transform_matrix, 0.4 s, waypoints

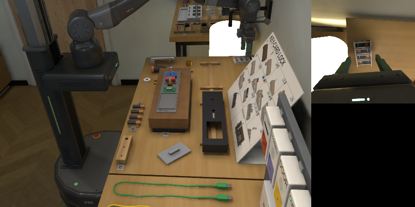R 799 160 54, 0 0 -100, 14 -99 0, 75. Camera 584 -1263 721, -14 81 -56, 99 12 -8
matrix: 0.990 0.143 0.000 0.799 0.143 -0.990 0.001 0.160 0.000 -0.001 -1.000 0.054; gripper: 0.075

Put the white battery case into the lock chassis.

matrix: 0.990 0.143 -0.001 0.798 0.143 -0.990 0.000 0.159 -0.001 0.000 -1.000 0.020
